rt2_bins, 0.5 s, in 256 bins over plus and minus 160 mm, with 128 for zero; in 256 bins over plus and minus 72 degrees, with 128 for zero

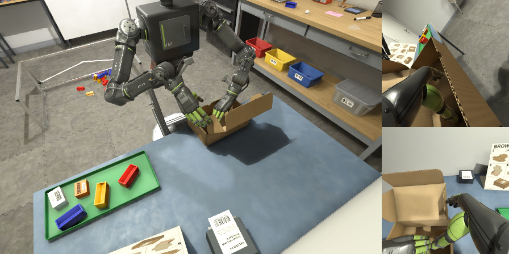R 549 -96 196, 9 63 -77, 96 -26 -10, 96, tips 15 -12 123, 21 106 124, 4 106 125, -12 107 121, -28 104 102. L 485 48 13, 23 -1 -97, -3 100 -2, 96, tips 13 13 122, 19 -105 124, 2 -107 125, -13 -107 121, -28 -104 103. Base. Camera 1060 -405 760, -61 29 -74, 47 88 -4

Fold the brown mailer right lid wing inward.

0 127 91 127 127 128 129 0 128 128 128 128 128 128 128 128 128 128 128 128 128 128 128 129 128 146 127 129 131 7 128 126 129 128 132 129 128 131 127 128 133 128 128 133 130 128 128 128
